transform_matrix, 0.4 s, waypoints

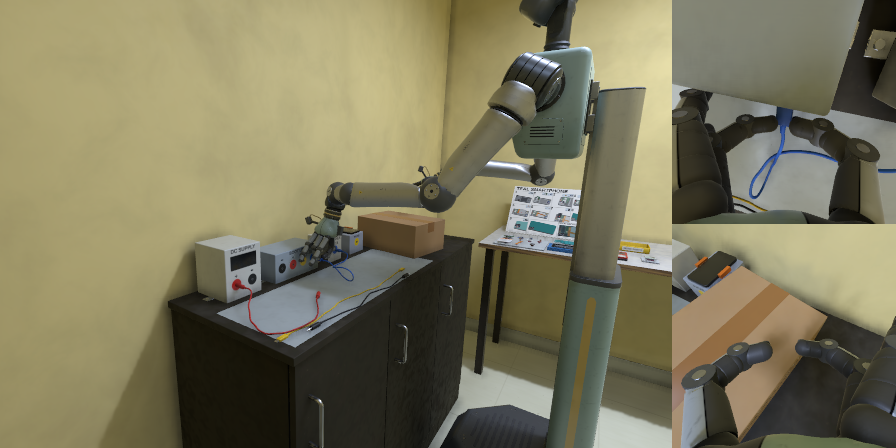R 599 -232 1061, 74 38 -55, 50 -86 8, 21, tips 0 -20 129, 23 102 129, 0 18 131, -23 103 129. L 646 340 904, 15 22 -96, 7 -97 -21, 10, tips 0 14 129, 23 -77 145, 0 -13 132, -23 -84 143. Base. Camera -95 1273 1270, 58 -79 -20, -81 -59 1
right matrix: 0.443 0.503 0.742 0.599 0.340 -0.860 0.381 -0.232 0.829 0.083 -0.552 1.061; gripper: 0.021; thumb: 0.000 -0.020 0.129; index: 0.023 0.102 0.129; middle: 0.000 0.018 0.131; ring: -0.023 0.103 0.129
left matrix: 0.987 0.068 0.147 0.646 0.034 -0.974 0.223 0.340 0.158 -0.215 -0.964 0.904; gripper: 0.010; thumb: 0.000 0.014 0.129; index: 0.023 -0.077 0.145; middle: 0.000 -0.013 0.132; ring: -0.023 -0.084 0.143
base: 0.000 0.000 0.000

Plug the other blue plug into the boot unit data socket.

right matrix: 0.443 0.503 0.742 0.599 0.340 -0.860 0.380 -0.232 0.829 0.084 -0.553 1.061; gripper: 0.022; index: 0.023 0.102 0.130; ring: -0.023 0.102 0.129
left matrix: 0.987 0.067 0.145 0.650 0.034 -0.974 0.223 0.340 0.157 -0.216 -0.964 0.905; gripper: 0.000; thumb: 0.000 0.003 0.122; middle: 0.000 0.003 0.122; ring: -0.023 -0.089 0.140
